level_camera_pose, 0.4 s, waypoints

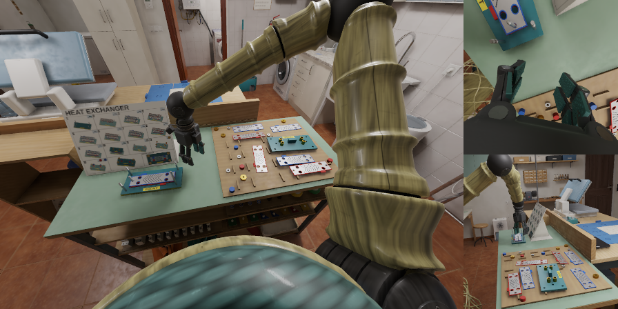R -164 477 463, 0 100 0, 47 0 88, 65. Base. Head -19 46. Camera 596, 0 71 70, 100 0 0
R459619366500600500547500588065 B500500500 E500500

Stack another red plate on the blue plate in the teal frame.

R493619375501600500582499557068
